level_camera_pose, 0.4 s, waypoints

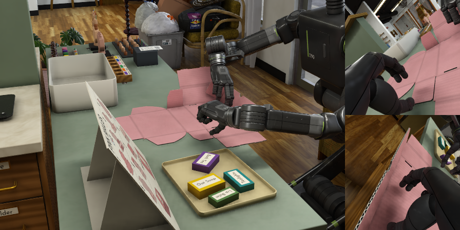R 172 605 1533, -13 99 -6, 29 -2 -96, 71, tips 15 4 124, 24 89 125, 6 90 125, -10 40 67, -21 39 59. L 97 579 1271, -37 80 47, 49 60 -63, 37, tips 15 -21 124, 24 -73 125, 6 -73 125, -10 -40 66, -21 -39 60. Base. Camera 636, -1 39 92, 100 3 0
R543651633487599494529498404071t500500500i500500500m500500500r500500500l500500500 L524645568463580547549560437037t500500500i500500500m500500500r500500500l500500500 B500500500

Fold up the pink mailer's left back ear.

R545657633483598495528500404071 L522649567459575552547566441038l501500500
